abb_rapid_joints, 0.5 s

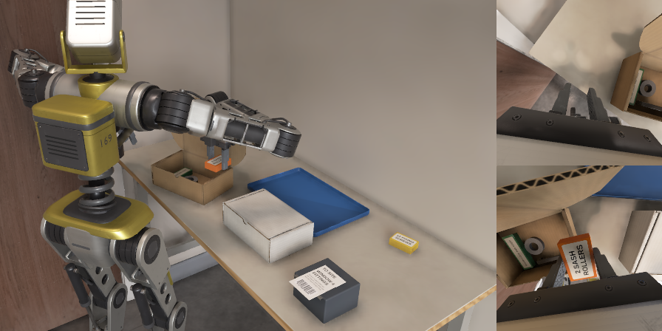R joints 55 53 -67 126 71 -97 84, 339 -192 131, 0 0 -100, -29 -96 0, 49. L joints 92 55 -114 134 51 -69 79, 379 178 133, 39 -5 -92, -17 -99 -2, 31. Torso joints 461. Base. Camera -962 -825 865, 82 33 -46, 38 -93 1
T_ROB_R: MoveAbsJ [55.3,53.2,-67.1,126.2,70.5,-97.1,84.5], vmax, fine, tool0;
T_ROB_R: g_MoveTo 48.6;
T_ROB_L: MoveAbsJ [91.9,55.0,-113.8,133.8,51.3,-68.5,78.9], vmax, fine, tool0;
T_ROB_L: g_MoveTo 31.4;
Set_torso [461.2];
Set_base [0.0,0.0,0.0];

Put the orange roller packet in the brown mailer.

T_ROB_R: MoveAbsJ [52.1,38.9,-73.7,112.9,60.1,-92.9,82.8], vmax, fine, tool0;
T_ROB_R: g_MoveTo 44.8;
T_ROB_L: MoveAbsJ [91.9,55.0,-113.8,133.8,51.3,-68.4,78.8], vmax, fine, tool0;
